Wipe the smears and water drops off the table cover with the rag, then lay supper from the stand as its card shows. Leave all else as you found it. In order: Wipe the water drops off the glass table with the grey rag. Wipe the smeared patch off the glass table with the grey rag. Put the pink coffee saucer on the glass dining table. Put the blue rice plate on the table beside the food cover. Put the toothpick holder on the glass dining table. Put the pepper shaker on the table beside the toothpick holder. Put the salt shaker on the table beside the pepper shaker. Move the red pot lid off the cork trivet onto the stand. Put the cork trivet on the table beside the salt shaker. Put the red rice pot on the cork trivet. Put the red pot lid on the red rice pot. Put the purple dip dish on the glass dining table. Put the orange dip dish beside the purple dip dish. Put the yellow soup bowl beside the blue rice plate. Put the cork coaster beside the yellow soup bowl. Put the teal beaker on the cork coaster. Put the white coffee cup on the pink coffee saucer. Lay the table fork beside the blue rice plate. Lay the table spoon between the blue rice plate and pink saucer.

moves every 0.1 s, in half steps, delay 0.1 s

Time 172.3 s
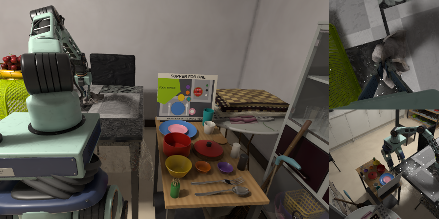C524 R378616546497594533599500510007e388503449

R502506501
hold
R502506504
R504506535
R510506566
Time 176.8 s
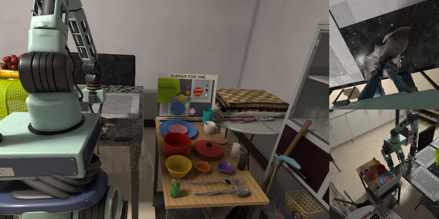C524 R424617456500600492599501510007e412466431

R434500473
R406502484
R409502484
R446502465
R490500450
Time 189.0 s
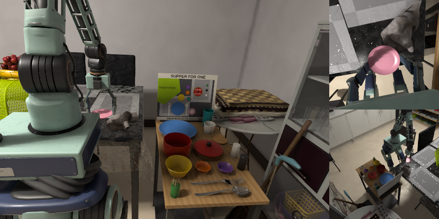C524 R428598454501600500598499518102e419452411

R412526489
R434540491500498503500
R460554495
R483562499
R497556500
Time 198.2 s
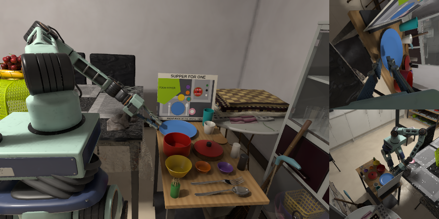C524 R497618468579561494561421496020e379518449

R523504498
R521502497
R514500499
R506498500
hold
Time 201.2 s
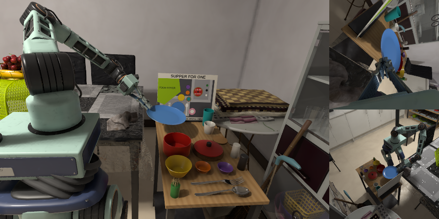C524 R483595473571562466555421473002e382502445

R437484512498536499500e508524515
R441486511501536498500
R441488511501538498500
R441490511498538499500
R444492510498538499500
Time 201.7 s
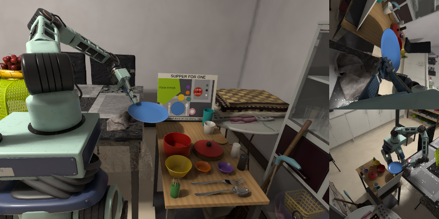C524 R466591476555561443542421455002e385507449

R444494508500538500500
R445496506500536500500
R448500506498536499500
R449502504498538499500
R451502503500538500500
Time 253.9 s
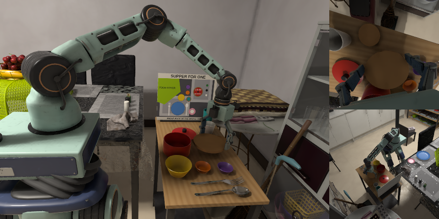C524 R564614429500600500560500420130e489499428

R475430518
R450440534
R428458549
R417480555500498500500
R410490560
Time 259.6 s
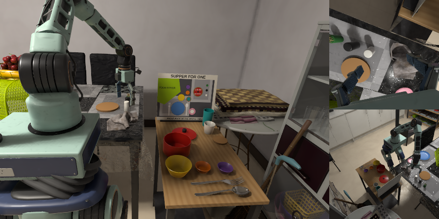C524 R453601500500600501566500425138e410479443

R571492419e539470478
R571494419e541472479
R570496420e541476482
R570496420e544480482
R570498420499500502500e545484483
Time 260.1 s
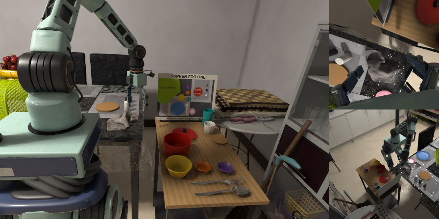C524 R472599478500600500566500425138e421470437

R571500422
R573500420
R571502419498498499500
R570502420
R570504420
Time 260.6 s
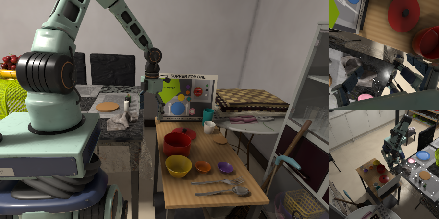C524 R491599456500600500566500425138e436466432

R570504420
R570506420
R571506422500500500500
R568506426e553510487
R560506432
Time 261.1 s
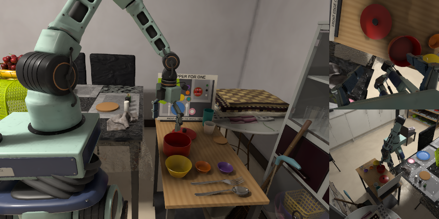C524 R511600434500600500567500426138e452466426

R545504446
R532502465
R515502482
hold
R500500500
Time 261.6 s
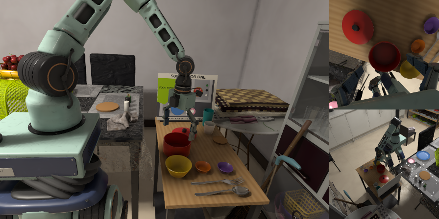C524 R522601422500600500567500425138e461468423

hold
hold
hold
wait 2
R500524500
R501546498
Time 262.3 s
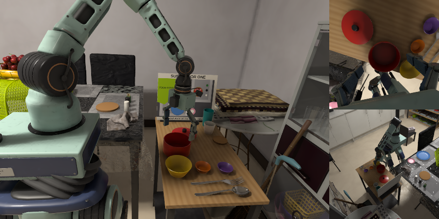C524 R522602422500600500567500425138e461468424

R501550498
R500544497
R500540500
R500536500
R500520500
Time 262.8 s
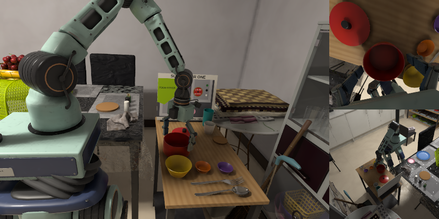C524 R522615421500600500567500425138e468474426

R500506500
hold
R500500500500500500466
hold
hold
hold
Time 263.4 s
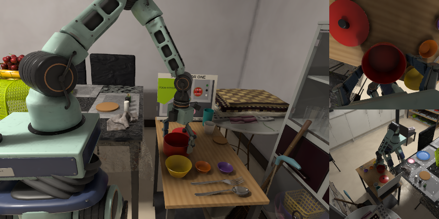C524 R522616421500600500567500425136e470476426

hold
hold
R500496500
R500476500
R500452500
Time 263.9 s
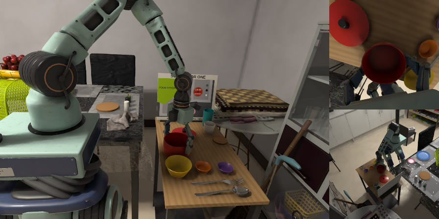C524 R522616421500600500567500425119e470476426

R500446500
R500454500
R500474500
hold
R500500500
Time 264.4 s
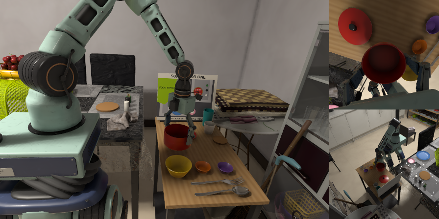C524 R522605421500600500567500425119e463469424

hold
R499494502
R496472505e477486499
R485450511e458472494
R456454531500498500500e443468494
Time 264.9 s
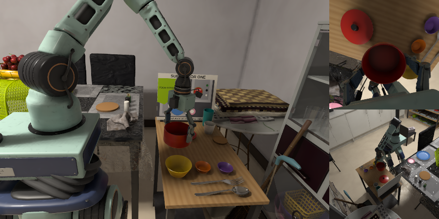C524 R521601422500600500567500425119e462468424

R426470550e430470499
R412482561500498500500e425474502
R409484562500496500500
R412486561
R412486561
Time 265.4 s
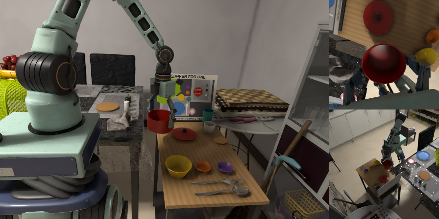C524 R500594436501600500568499427119e443460423

R414486561499498502500
R413486563500496503500
R413490566502496501500
R418492567
R418492569500498500500
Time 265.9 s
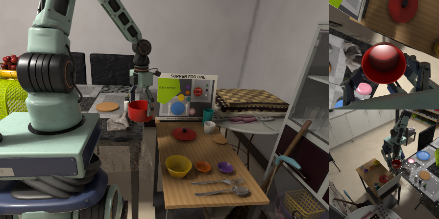C524 R477591454501600500570499428119e427457421

R421494572
R421496575502496501500
R423496579e455520519
R426498579502498501500
R428502583502498501500
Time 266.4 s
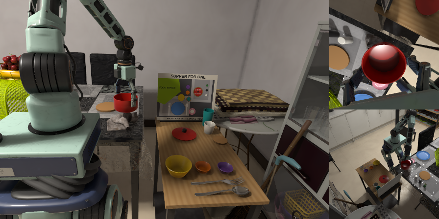C524 R455589474501600500571499430119e413460424

R431504585502496501500
R433504585
R435506586502498501500
R435508586
R437508588503496500500
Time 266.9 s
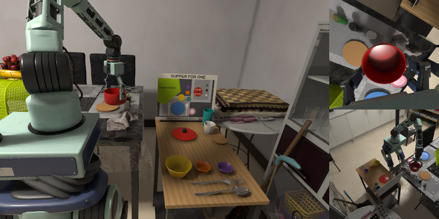C524 R436591497500600499573499431119e404470433

R435506589
R441506586502498501500e476558538
R443510583502498501500e481560539
R454524564
R470538542
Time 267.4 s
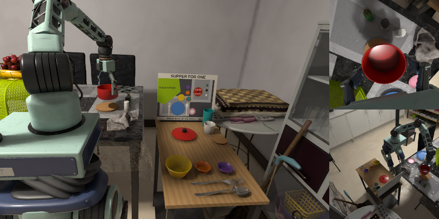C524 R419594520501600499574499433119e397485444

R488546521
R498544506
R500526500
R501508498
hold
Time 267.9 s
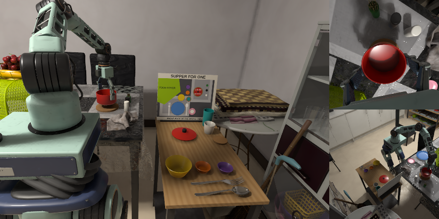C524 R417603524500600500574500433119e396494449

hold
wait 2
R500512500
R500526500
R500528500
R500520500
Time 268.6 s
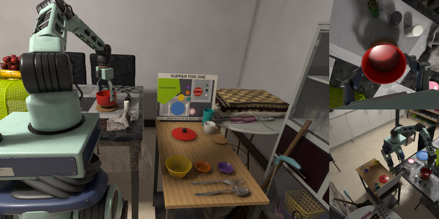C524 R417606524500600500574500433119e397495449

R500516500
R500516500500500500518
R500510500
hold
hold
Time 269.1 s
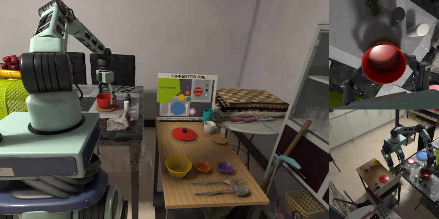C524 R417610524500600500574500433119e397497451

hold
hold
hold
hold
hold
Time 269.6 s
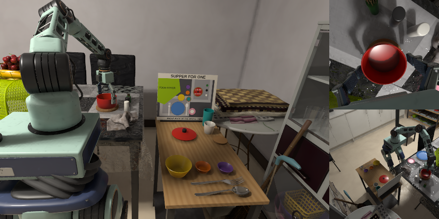C524 R417611524500600500574500433137e397497451

hold
R500472500
R504446498
R523440485
R546452471
R569470459
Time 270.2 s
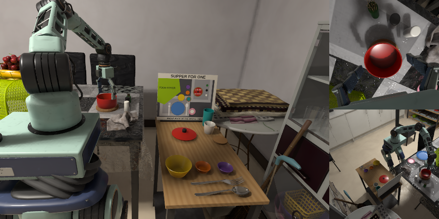C524 R418602523500600500575500433137e397492448

R584484450500500500460e526464485
R588490446500500500460
R588490446498502499460
R589492444
R589494444
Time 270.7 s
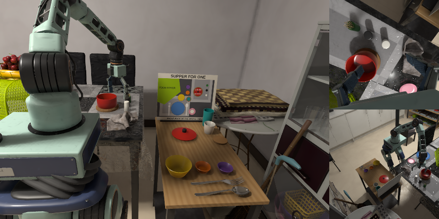C524 R440597510500600501574501433137e405481443

R589494447
R591496448499502502460
R589500450499502502460
R589502447498502499460
R588502449498500499460
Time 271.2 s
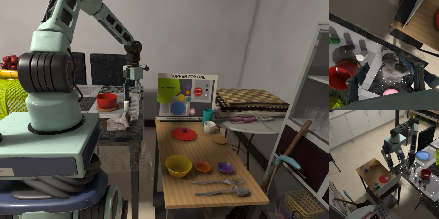C524 R465596495499600500573501432097e419475441

R589504450500500500462e546500502
R592506450500502500500e547504503
R591506451
R591508451
R591510451
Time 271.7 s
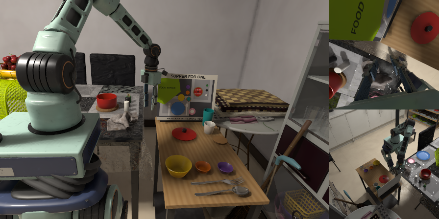C524 R490597481500600500573501432044e433474441

R591510451498502499500
R591510454
R590512455501502498500
R590512453
R586512454
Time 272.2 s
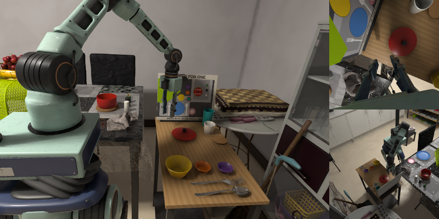C524 R512599470500600500572500431044e450478440

R578512461
R560510469
R541506479e524518499
R522502490
hold
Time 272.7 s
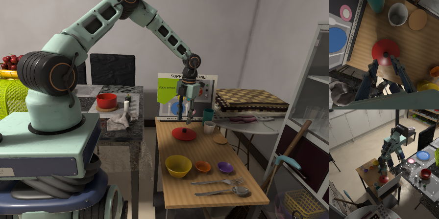C524 R532602459500600500572500430044e463483438

hold
hold
hold
hold
hold
R498520499500502500500
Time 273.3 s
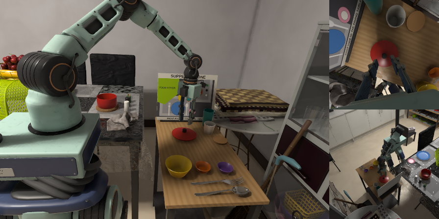C524 R534603458500600500572500430044e463484438

R498538499
R500544497
R500538500
R500534500
R500530500
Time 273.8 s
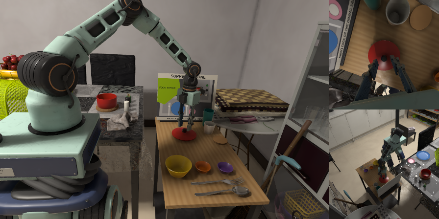C524 R534612458500600500571500430044e466488440

R500518500
hold
hold
R498500499500500500465
hold
hold
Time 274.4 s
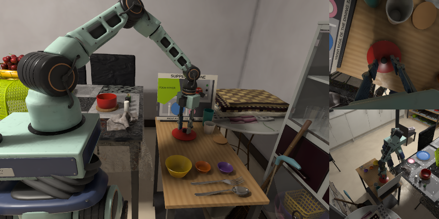C524 R534615458500600500571500430044e467490440

hold
hold
hold
R500496500
R500476500
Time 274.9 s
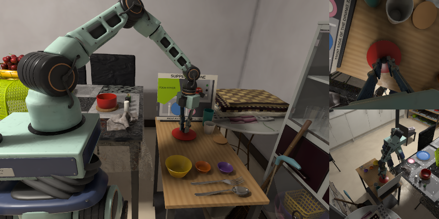C524 R534615458500600500571500430020e467490440

R502454501
R502446501
R500454500
R500472500
hold
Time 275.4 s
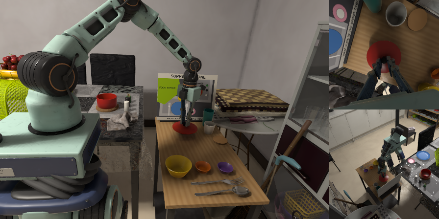C524 R534606458500600500571500430020e464484438

hold
hold
R474494507
R444486513
R419478518e438466505
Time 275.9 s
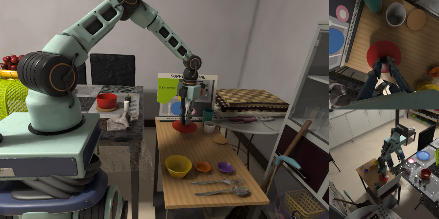C524 R532603458500600500571500430020e463483438

R407474521499498502500
R400474526
R399476527
R399476530499498502500
R400476531
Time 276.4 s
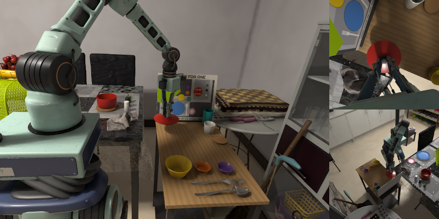C524 R507597465500600500572500430020e444472437

R401476534
R399478536500498500500
R401480540e432486487
R403480544
R405482548
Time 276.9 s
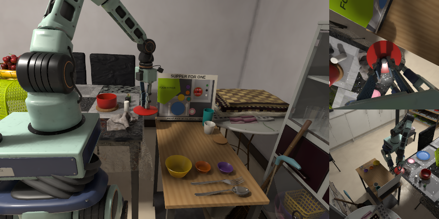C524 R479591474501600500573500431020e425465432

R405482551
R408484553499498502500
R410486557
R413490566
R416492568
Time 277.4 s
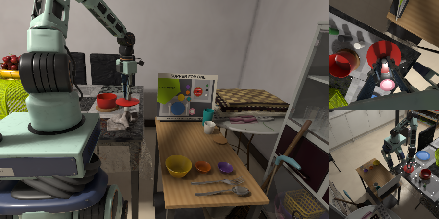C524 R454586489500600499573499432020e411466431

R418494575502498501500
R424496577
R426498579e466542528
R426498579
R427496577503498500500
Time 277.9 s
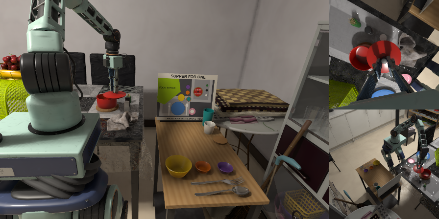C524 R432585509500600499574499433020e402475437

R435500568
R453512549
R473524529
R490518512
R497506503
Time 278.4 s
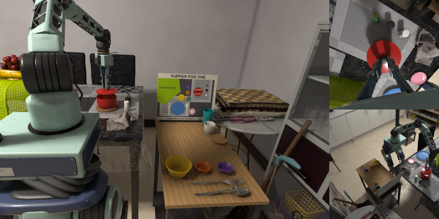C524 R417587524500600500574499433020e397486444

hold
hold
R500514500
R501526498
R501528498
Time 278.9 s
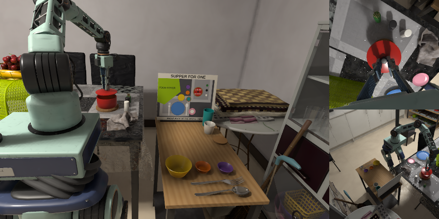C524 R417589525500600500574500433020e397487445

R500520500
R500518500
R500516500500500500519
R500510500
hold
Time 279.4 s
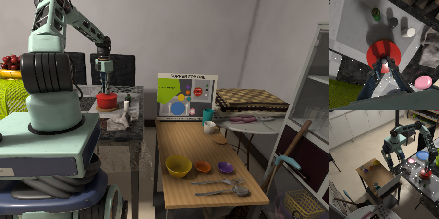C524 R417595524500600500574500433020e397489446

hold
hold
hold
R506476492
R517456480
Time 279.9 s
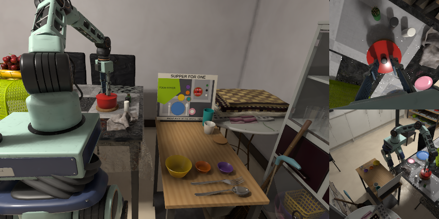C524 R417595524500600500574500433039e397489446

R537464453500498500500
R555490429498496499538e508450465
R564500418498496499500e513452466
R565500414500496500500e521452466
R567500415e526454467
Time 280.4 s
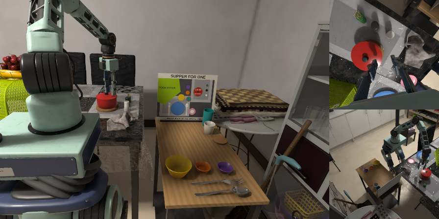C524 R429589508500600501576500435055e400477438

R565502416497498500500
R564502418497496500500
R565500416498496499500
R567500415498496499500
R567502418
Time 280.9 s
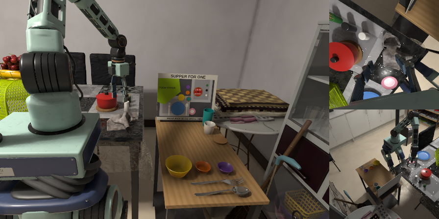C524 R447590485500600501578501438077e409465429

R568502419497498500500
R570502420498496499500
R573504423498496499500
R573506426e537490490
R576506428500498500500e541494492
